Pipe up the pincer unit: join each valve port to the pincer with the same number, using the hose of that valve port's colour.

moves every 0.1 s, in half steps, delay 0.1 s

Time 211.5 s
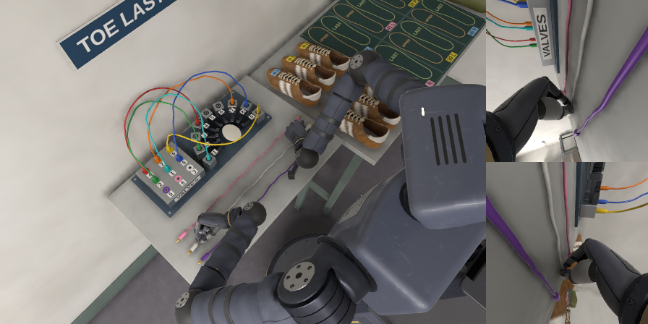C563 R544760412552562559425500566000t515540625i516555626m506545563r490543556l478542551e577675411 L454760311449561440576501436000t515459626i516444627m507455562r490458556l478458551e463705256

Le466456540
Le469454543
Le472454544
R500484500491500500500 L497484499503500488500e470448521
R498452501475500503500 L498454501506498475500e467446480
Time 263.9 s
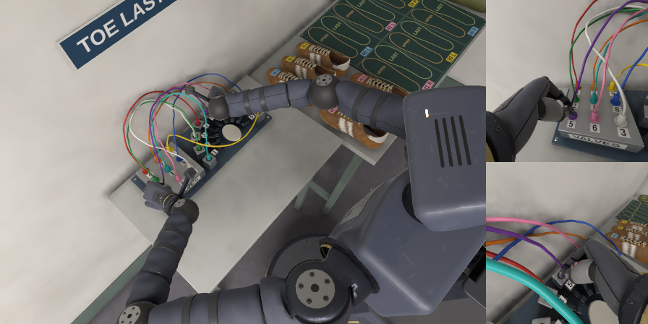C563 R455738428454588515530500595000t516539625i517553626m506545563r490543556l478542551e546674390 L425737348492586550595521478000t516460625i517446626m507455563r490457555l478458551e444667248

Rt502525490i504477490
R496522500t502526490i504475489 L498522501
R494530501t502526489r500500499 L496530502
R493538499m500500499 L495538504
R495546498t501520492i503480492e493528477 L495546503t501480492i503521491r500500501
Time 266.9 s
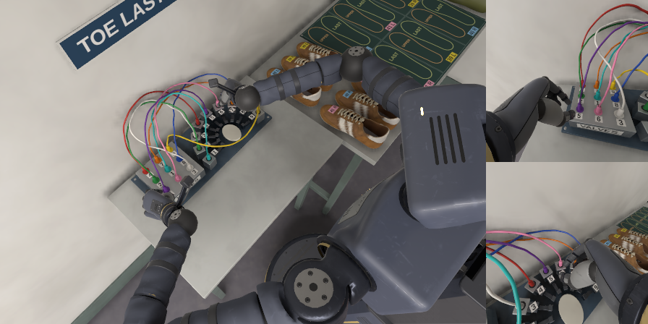C563 R472721421449586505512501599005t515532624i516561625m506544574r490540566l478539559e571668411 L429729338500585552597514479005t515467625i516439626m507456575r490460565l478460559e446661234

R576442469499472507500 L544474471505502491500
R553462477500480504500 L531484481
L513494494501500497500
hold
R496502500
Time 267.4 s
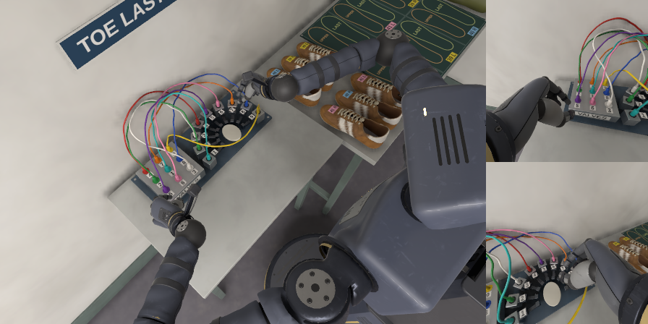C563 R487709415444583496493501600005t515533624i516561625m506544574r490540566l478539560e591664418 L438723332505583555597509478004t515467624i516439626m507456575r490460566l479461560e449658225

hold
hold
R503500501
hold
L500500500
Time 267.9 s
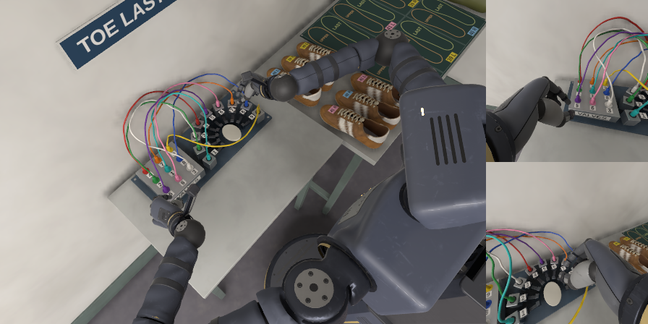C563 R487709415445583495493501600005t515533624i516561625m506544574r490540566l478539560e591664418 L438724332505583555597508478004t515467624i516439626m507456575r490460566l479461560e449658225

hold
L502500499
hold
hold
R537484485499490503500t500493500i499507500e544486508 L522490490503500496500t500507500i499494500
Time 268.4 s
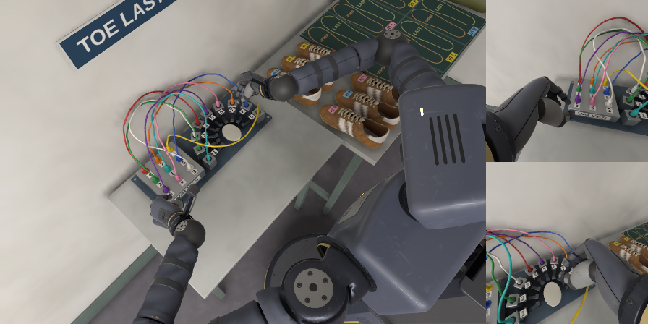C563 R487710415445583495493501600005t515533624i516561625m506544574r490540566l478539560e591664418 L438724332506583555597508478004t515467624i516439626m507456575r490460566l479461560e449658225

R573470468501480506500t500484500i499516500e587480512 L544482482505502491500t500515500i499485500
R592466461501476506500t500477500i499523500e605480508 L558476477505502491500t500522500i499478500
R596476460499478507500t500474500i500526500e608484500 L560478481504500494500t500525500i500475500
R592486461499480507500t500474500i500526500 L554482484504500494500t500527500i500474499
R588496461500480504500t500478498i500520498 L551486487505502491500t500524498i500478497
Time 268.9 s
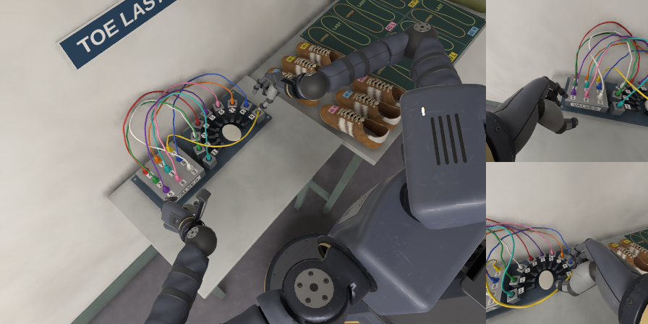C563 R504703407442581487478500598040t515510625i515585626m506544574r490540566l478539560e611660419 L449719328510581558597504478037t515489625i515416626m507456575r490460566l479461560e452657220

R590502460499484503500i500512498 L552486489i500487498
R586506462499490503500 L550488490503500496500
R555504476 L532492494501500497500
R518502492 L511498499
hold
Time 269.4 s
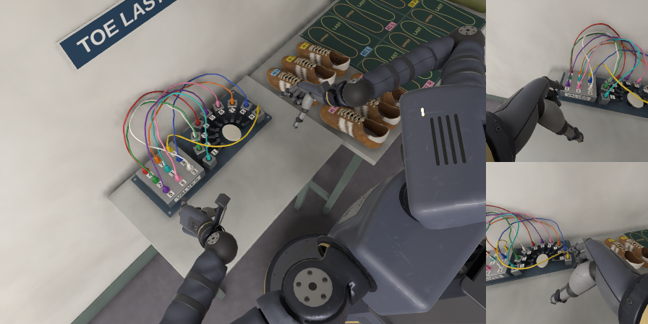C563 R526703397441579480467499594072t515488623i515606623m506544574r490540566l478539560e636659414 L462716325514578560597500477072t515512623i515394624m507456575r490460566l479461560e453657218

hold
hold
hold
R504500500
R503500501
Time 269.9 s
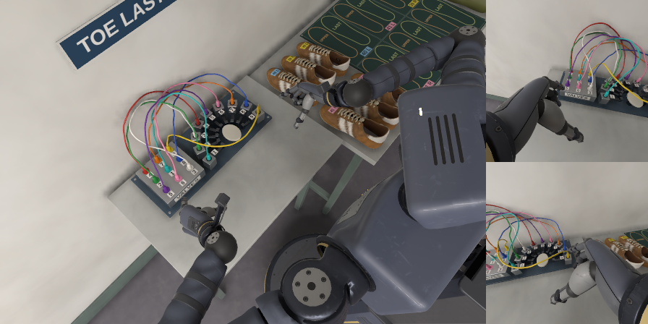C563 R526704397442579480467500594072t515488623i515606623m506544574r490540566l478539560e636659414 L462716325515579560597499477072t515512623i515395624m507456575r490460566l479461560e453657218

hold
hold
hold
hold
hold
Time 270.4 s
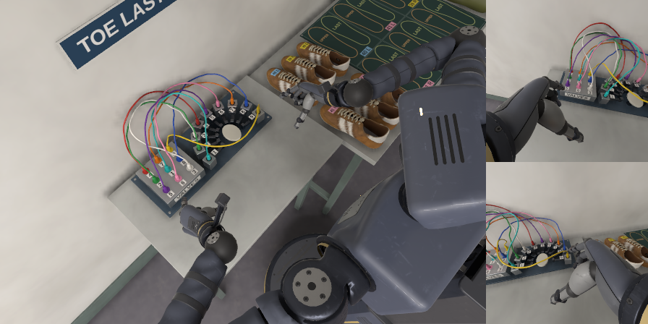C563 R526704397442579480467500594072t515488623i515606623m506544574r490540566l478539560e637659414 L462716325515579560597499477072t515512623i515395624m507456575r490460566l479461560e453657218

hold
hold
hold
hold
hold
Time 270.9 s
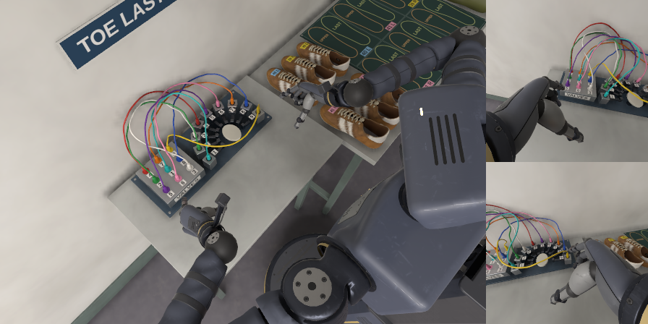C563 R526704397442579480467500594072t515488623i515606623m506544574r490540566l478539560e637659414 L462716325515579560597499477072t515512623i515395624m507456575r490460566l479461560e453657218

hold
hold
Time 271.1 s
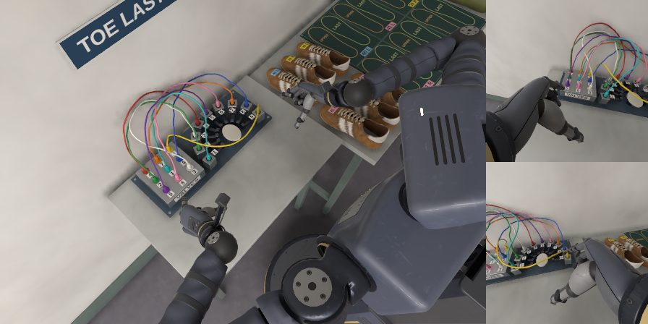C563 R526704397442579480467500594072t515488623i515606623m506544574r490540566l478539560e637659414 L462716325515579560597499477072t515512623i515395624m507456575r490460566l479461560e453657218

hold
hold
hold
hold
hold
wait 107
done
